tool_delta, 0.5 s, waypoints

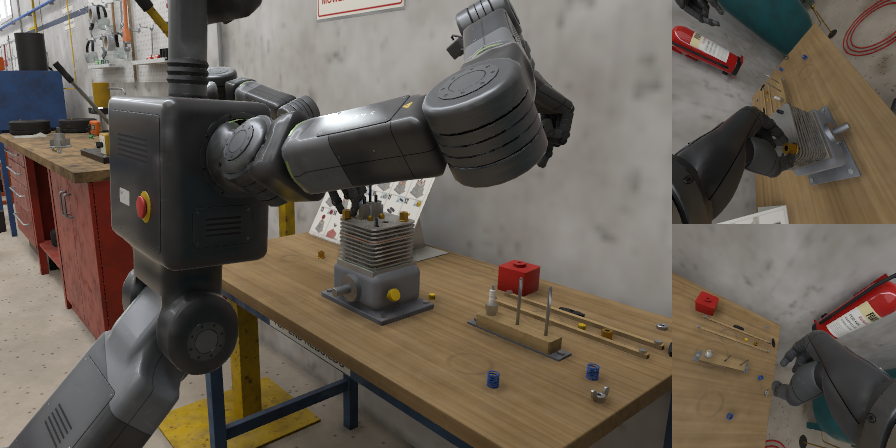R 301 119 871, 0 100 0, 93 0 37, 15, tips 15 26 124, 15 68 125, 6 43 74, -10 41 66, -21 40 59. L 21 263 1174, 16 97 20, -75 -1 66, 8, tips 15 -31 125, 15 -65 126, 7 -43 74, -10 -40 66, -21 -39 60. Base. Camera 1233, 0 24 97, 100 1 0

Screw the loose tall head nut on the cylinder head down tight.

R500501501t500500500i500500500m500500500r500500500l500500500 L500499502499501493492t502483494i502516495m500500497r500500497l501500497 B500500500
